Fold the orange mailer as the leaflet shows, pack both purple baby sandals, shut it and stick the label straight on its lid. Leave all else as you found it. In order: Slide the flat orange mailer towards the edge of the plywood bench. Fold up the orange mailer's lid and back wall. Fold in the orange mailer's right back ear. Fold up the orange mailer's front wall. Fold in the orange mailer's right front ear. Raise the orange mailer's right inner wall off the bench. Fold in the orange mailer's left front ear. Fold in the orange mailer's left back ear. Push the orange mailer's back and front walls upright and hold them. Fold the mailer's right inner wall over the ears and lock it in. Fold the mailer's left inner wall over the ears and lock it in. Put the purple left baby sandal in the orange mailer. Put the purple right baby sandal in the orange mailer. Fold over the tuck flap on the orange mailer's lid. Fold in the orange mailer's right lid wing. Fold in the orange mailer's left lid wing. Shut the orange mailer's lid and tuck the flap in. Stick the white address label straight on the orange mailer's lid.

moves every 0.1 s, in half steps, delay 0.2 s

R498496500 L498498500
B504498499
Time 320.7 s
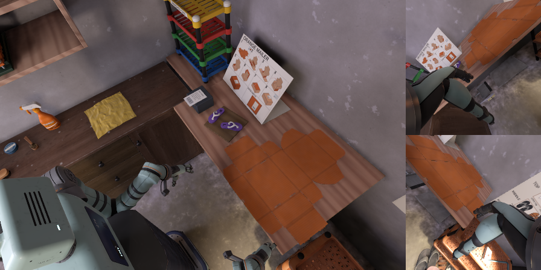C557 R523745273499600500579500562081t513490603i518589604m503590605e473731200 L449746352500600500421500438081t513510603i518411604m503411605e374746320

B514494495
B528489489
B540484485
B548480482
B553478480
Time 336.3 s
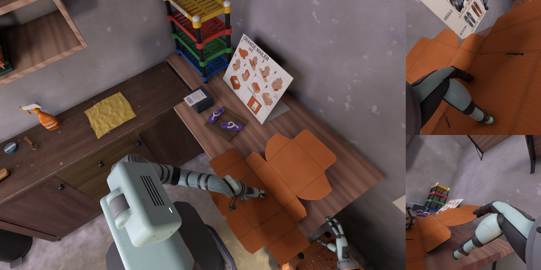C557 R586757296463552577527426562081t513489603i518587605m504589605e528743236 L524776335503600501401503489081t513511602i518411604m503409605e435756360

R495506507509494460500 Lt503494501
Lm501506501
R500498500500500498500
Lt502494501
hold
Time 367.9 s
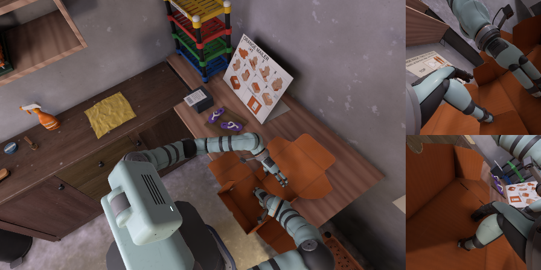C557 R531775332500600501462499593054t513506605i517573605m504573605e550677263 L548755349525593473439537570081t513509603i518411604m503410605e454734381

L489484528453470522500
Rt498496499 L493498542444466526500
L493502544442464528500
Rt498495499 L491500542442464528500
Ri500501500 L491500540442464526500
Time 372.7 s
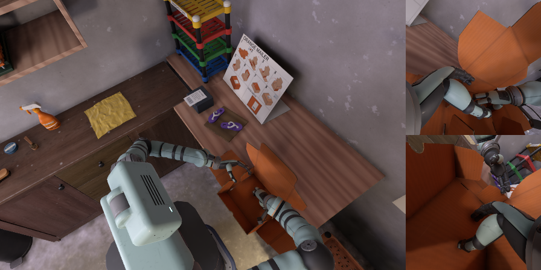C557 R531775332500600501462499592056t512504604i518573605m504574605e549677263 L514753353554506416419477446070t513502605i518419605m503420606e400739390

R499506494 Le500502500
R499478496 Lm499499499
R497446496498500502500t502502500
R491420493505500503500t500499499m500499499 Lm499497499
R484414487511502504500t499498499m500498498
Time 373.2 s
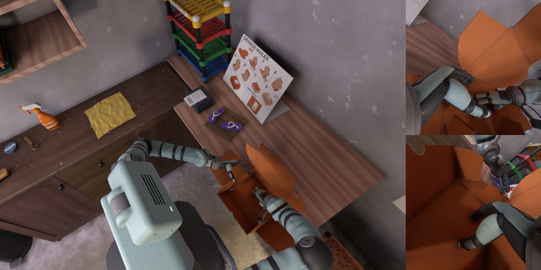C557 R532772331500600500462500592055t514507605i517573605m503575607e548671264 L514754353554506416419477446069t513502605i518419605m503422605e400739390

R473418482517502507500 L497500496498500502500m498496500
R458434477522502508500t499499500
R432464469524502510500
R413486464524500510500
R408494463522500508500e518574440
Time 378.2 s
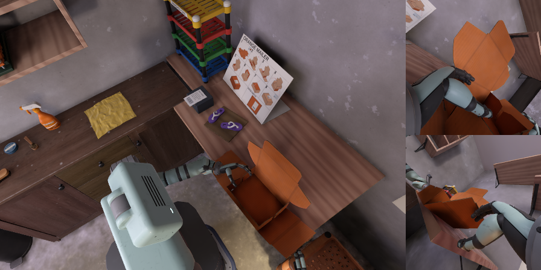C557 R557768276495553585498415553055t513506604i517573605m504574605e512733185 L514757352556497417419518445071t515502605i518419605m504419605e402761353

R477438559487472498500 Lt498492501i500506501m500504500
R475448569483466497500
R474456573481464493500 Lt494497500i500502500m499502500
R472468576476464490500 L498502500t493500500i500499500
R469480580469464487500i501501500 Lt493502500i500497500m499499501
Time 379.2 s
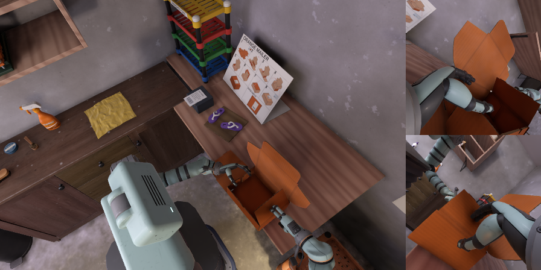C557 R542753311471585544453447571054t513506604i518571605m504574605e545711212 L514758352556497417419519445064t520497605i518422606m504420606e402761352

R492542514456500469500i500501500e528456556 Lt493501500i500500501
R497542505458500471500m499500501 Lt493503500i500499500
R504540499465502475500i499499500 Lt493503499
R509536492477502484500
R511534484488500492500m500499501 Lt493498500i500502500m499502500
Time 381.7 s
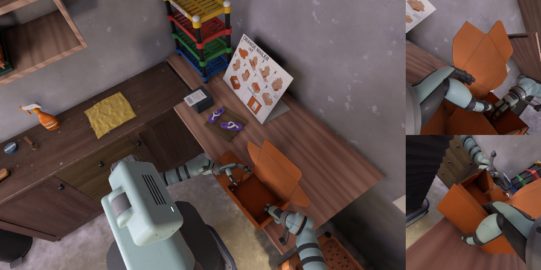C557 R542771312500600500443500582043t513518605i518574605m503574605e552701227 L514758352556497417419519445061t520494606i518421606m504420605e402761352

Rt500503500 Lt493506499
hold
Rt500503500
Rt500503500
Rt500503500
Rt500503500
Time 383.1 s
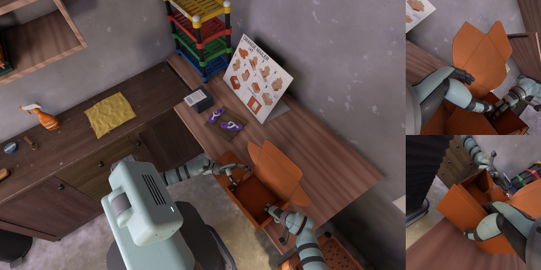C557 R542771312500600500443500582033t513528605i518574605m503574605e552701227 L514758352556497417419519445063t520495605i518420605m504420605e402761352

Rt500503500
Rt501505498i500494500m500497500
Rt502519491i499484499m500492499
Rt504531482i499474496m501487498
Rt505532480i499475495m501487498
Rt504526484i500479494m500489498
R498496500t504522487i500482495m500493499
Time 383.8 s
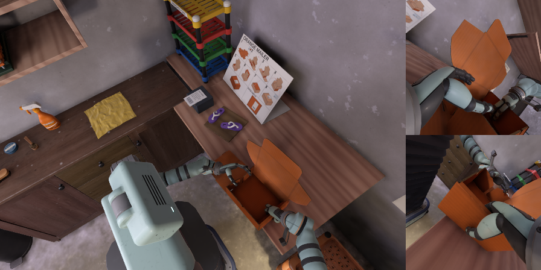C557 R542772312500600500443500582009t513541600i517562605m504565604e552701227 L514758351556497417419519445066t520498605i518420605m504420605e402761352

R500496500t504523486i500482494m500494499
R502496498t504524486i499481494m500494499 L496504501498500500500
R501496496t504524485i499480493m500492498 L496504499
R501498496t503524485i499479493 L497504496498500502500
R501498496t503525484i499478492m500490497 L497504496
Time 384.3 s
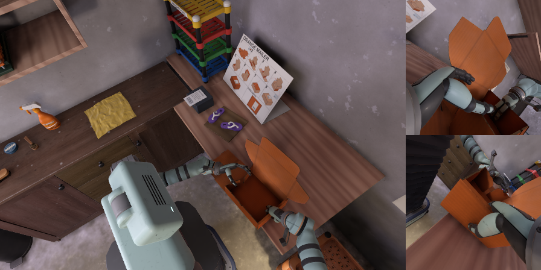C557 R543771312500600500443500582004t514544600i518560605m504561604e552701226 L513758352556497417419518445066t520498605i518420605m504419605e402761352

R501496496 L496502499496500503500
R501496496 L496502499496500503500
R501496496 L496504499498500502500
R503498493 L496504499498500502500
hold
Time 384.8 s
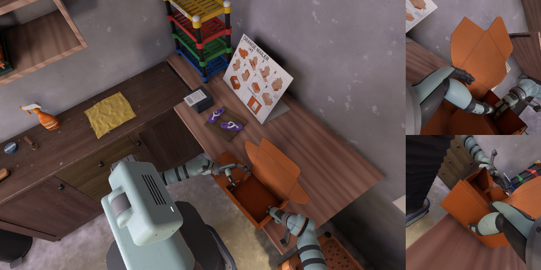C557 R543771311500600500443500582003t513545601i518560605m503561604e552701226 L513758351556497417418516445066t518498605i518420605m505420605e401761353

R501496496t504524484
R500496498
hold
hold
Rt504523485i499477492m500489496
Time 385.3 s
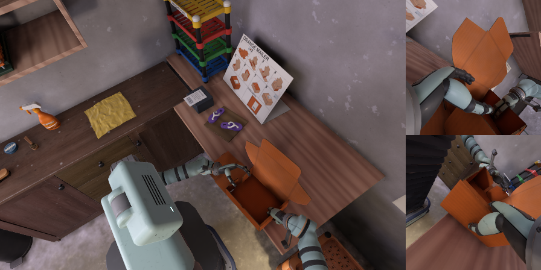C557 R544771310500600500443500582003t513545601i518560605m503561604e552701225 L513758351556497417418515445066t518498605i518420605m505420605e400761353

hold
R498496498
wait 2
R498500500t503520488i500480493m501490497
R498512500493500495500t502514492i500484495m501493497
R498524500486500492500t501510495i500487496m501494498
R498528500488500492500t500508496i499489497m500496498
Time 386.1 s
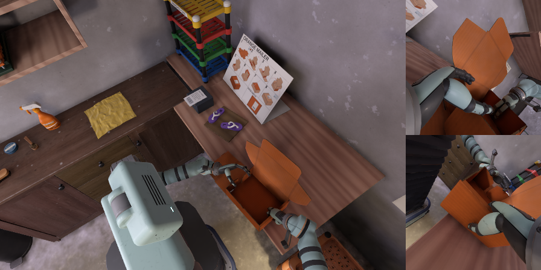C557 R544772310500600499443501582004t513544602i518560605m503561604e552701225 L513758351556497417418515445066t518498605i518420605m505420605e400761353

R500530500491500493500t502512494i499492498m500499501
Rt502512494i499494499 L502504500
R503520495t502512495i500496500m500501502
R503522495t502511495
R503524495i500496499
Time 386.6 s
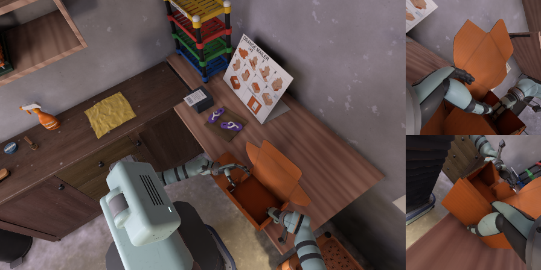C557 R543774310506600493443509582005t512541603i517558604m504560604e552700229 L512758351556497417418515445065t517498605i518420605m505420605e400761353

Rt502510496
R503526495
Ri500497500m500501500
Rt502510496
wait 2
R503526493t501508497i500498500
Rt501506498i500499500m500501500
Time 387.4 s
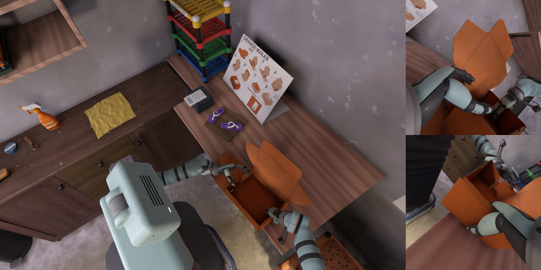C557 R543774310506600493443510582007t513540603i518558605m504561605e552700229 L512758351556497417418515445065t517498605i518420605m505420605e401761353

R503526493
R503526493t501505498i499500500
Rm500501500
R505526493t501505498i500501500
Rt501504498
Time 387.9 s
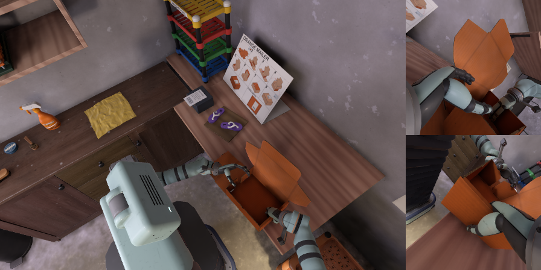C557 R543775310506600492443510582008t512539604i518558605m504562605e552701230 L512758351556497417418515445065t518498605i518420605m505420605e400761353

R505528493
hold
hold
R504500499500500500500t501504499
hold
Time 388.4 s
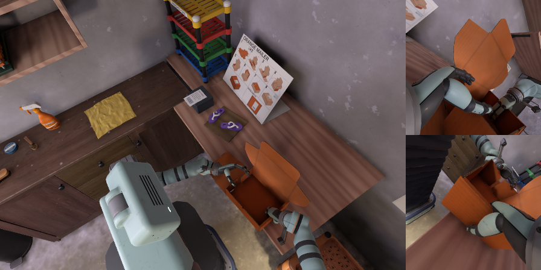C557 R543775310506600493443510582008t513539603i518558604m504562604e552701230 L512758351556497417418515445065t518498605i518420605m505421605e400761353

Rt501505499
hold
Ri500499500
R500498500500500500500i500498500
Rt500505498m500499500
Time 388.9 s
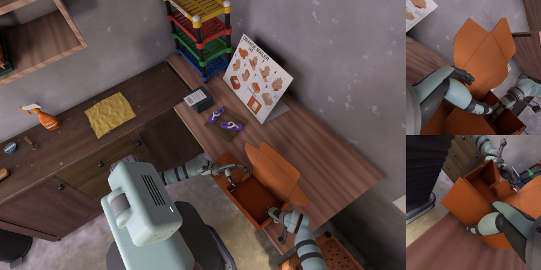C557 R543775310507599492443510582009t513539604i518560605m504563605e553700230 L513758351556497417418515445065t518499605i518420605m505421605e400761353

hold
Rt500506498
hold
R498498500500500500500
hold
hold
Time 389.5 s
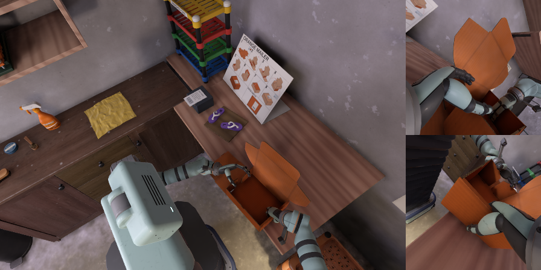C557 R544774310507599492443511582008t513540604i518559605m504562604e553700230 L513758351556497417418515445065t518499605i518420605m505421605e400761353

hold
Rt500504499
Rt500501500i500499500
Rt500499500i500501500m500501500
Rt500499500i500502500m500502500
Rt500498500i500503500m500503500
Rt500497500i500503500m500503500
Rt500489499i500507500m500507500
Rt500478500i500512500m500512501
Rt500473500i500515500m500516500
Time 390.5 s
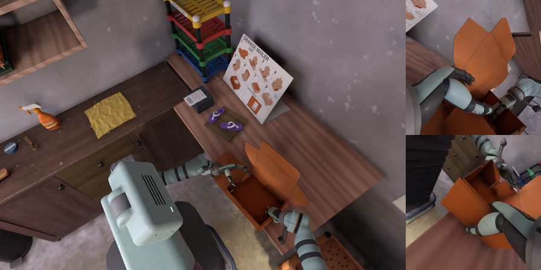C557 R543774311507599492443511582014t512536604i518563605m504565605e553700230 L513758351556497417418515445065t518499605i518420605m505421605e400761353

Ri500510500m500511500
hold
Ri500502500m499503500
R500502500502500502500
R498514500510502509500m499502501
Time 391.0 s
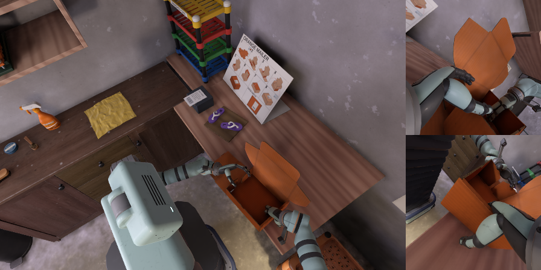C557 R543774311507599492443510582055t512510604i518577605m504579605e553700230 L513758351556497417418515445065t518499605i518420605m505421605e400761353

R496522501512502512500i499501500 L500502500
R498522498510500509500m500503501 L503502495
R499516496i499500500 L509500490
R501502496500500502500i500497500 L509492490
R501488496i501496500m500503500 L507482491
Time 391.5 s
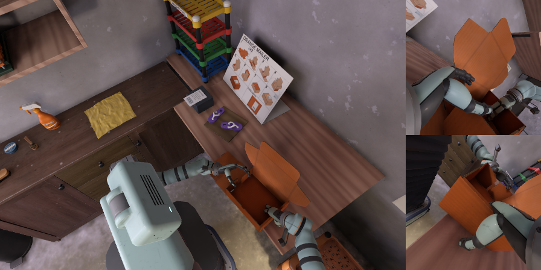C557 R542775312501600500443500582057t512508604i517578605m503579605e551704227 L513758350556497417418515444065t517498605i518420605m505421605e401761353

R500466498i501495500m500499500 L503472493
R496446499i500495500m500496500 L499466494t499502500i500499500m500499500
R494436499m500494500 L495478497
R494440501m500494500
R496464503m500495499
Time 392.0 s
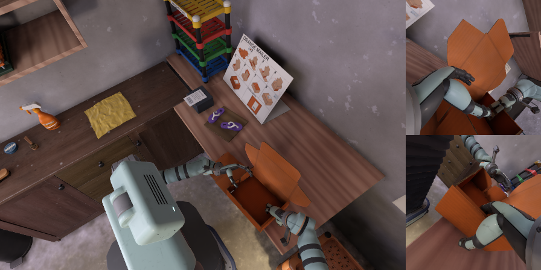C557 R543769311500600500443500582056t512508604i518573605m503581606e552700226 L515753349556497417418514444068t513501605i518420605m503420605e400760355

Rm500495500 L500498500
Rm500495500
Rm500497500
hold
hold
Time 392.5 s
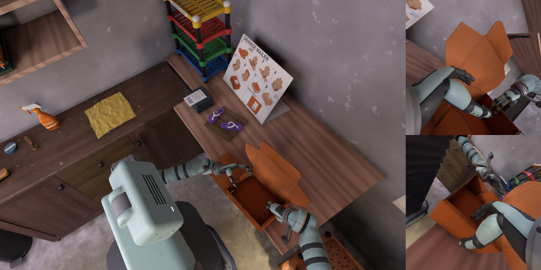C557 R543761312500600500443500582051t512508604i517571605m503572605e553696225 L514752349556497417418515444070t513502605i518419605m503420605e400760356

R498498498 L496498501
R498498498 L494498501
hold
hold
R496492501 L494496503i500501500
R490462514500502500500 L470486529t500496500i500506500m500505500
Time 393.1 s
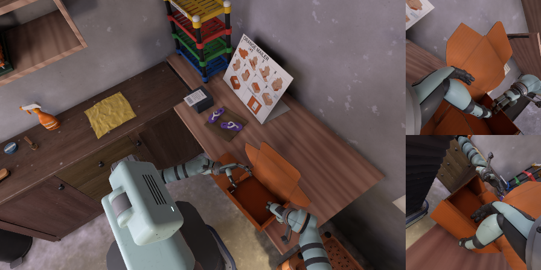C557 R542761312500600500443500582050t512508604i517571605m503571605e553696225 L514752349556497417418515444070t513502605i518419605m503420605e400760356

R481436532500506500500 L445478560
R465456559500514500500 L435476572502500498500t500496500i500506500m500505500
R456496576498520498500 L435480570509500494500t500496500m500504500
R466530561498516498500 L443498558530500485500t500496500
R481552534500510500500 L449514545551500475500t500493500i500506500m500503500
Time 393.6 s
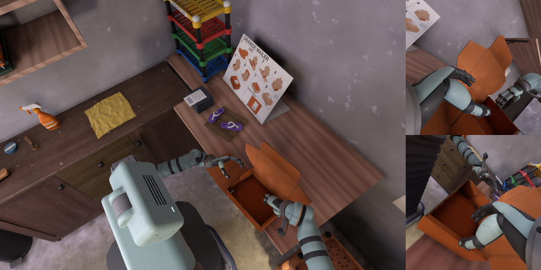C557 R537753321500600499449501586050t512508604i517571605m503571605e554692234 L502748361556498417418516445060t513498605i518426605m503425605e390756361

R494560511 L451520537560500472500t500499500i500501500m500501500
R498560500 L453520534562500471500t500496500i500503500m500502500
R499560496 L453522534562500469500t500501500i500497500m500499500
R497556496 L451524535562500469500
R498548498 L449524537562500471500m500499500
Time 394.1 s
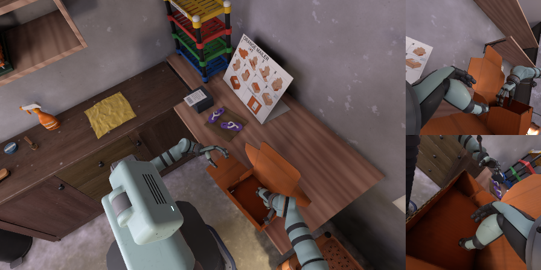C557 R534766328500600498455501589050t512508604i517571605m503571605e553700239 L490753373558522422426553460053t513493605i518429605m503427605e388756358

R498536498 L453526534560500472500
R500520498e497506507 L466548528556500472500
R501520496 L480576526553500475500
L490590524549500477500
L495586519544500482500
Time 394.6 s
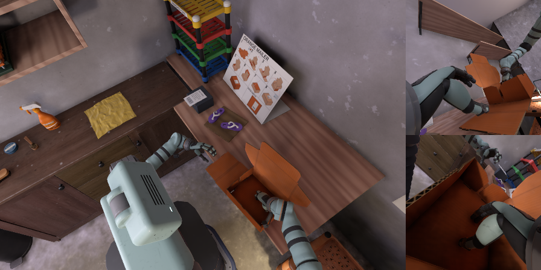C557 R533775328500600500455500589048t512508604i517569605m503569605e551706241 L477765384569545444448585503055t513494605i518427605m503427605e391757358

Ri501502500m500502501 L498552511527500491500
Ri501502501 L501516504510500498500
Ri501503501m500503502 L502500500
Rt500500501
Ri500503501m500504502
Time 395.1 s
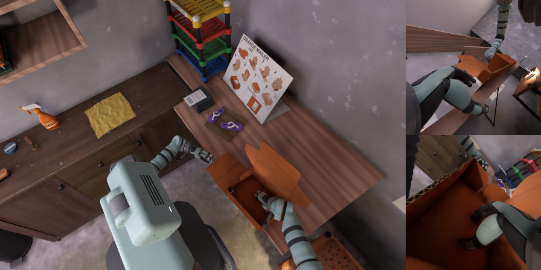C557 R533775328500600500455500589049t513508604i518569605m504569604e551706241 L476780388575550456458587526055t513494605i518427605m503427605e396758359

R499520496 L500496500500500500500
Ri500504500 L509498490500498500500
Rt500499500m500505501 L522500472500494500500
L527498459500492500500
L529496457500492500500
